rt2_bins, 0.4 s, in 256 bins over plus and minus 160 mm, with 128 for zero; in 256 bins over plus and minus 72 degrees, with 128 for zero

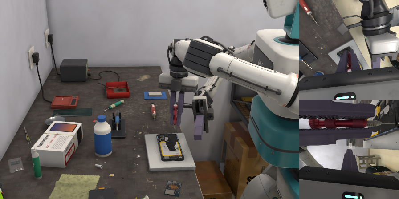R 311 -11 86, 15 99 -5, -16 -3 -99, 0. L 380 -128 77, 3 13 -99, -97 24 0, 11. Base. Camera 432 973 646, 3 -91 -41, -100 -4 1

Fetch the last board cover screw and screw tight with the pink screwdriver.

0 128 128 128 128 128 128 254 128 128 126 128 128 128 255 128 128 128
